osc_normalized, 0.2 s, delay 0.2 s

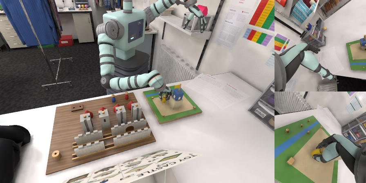R 470 -242 999, 0 0 -100, 59 81 0, 19, tips 13 22 104, 18 52 105, 3 54 105. L 468 -6 1354, 0 0 -100, -100 0 0, 81, tips 13 10 103, 18 -89 104, 3 -90 105. Base. Camera 666 -845 1567, -42 64 -65, 82 58 4

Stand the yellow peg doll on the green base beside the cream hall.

[0.003, -0.004, 0.001, 0.000, 0.000, 0.000, 0.90, -0.002, -0.033, 0.008, 0.003, 0.021, 0.010, 0.000, 0.000, 0.000, -0.002, 0.000, 0.001, 0.000, 0.000, 0.000, -1.00, 0.000, 0.000, 0.000, 0.000, 0.000, 0.000, 0.000, 0.000, 0.000, 0.000, 0.000, 0.000]
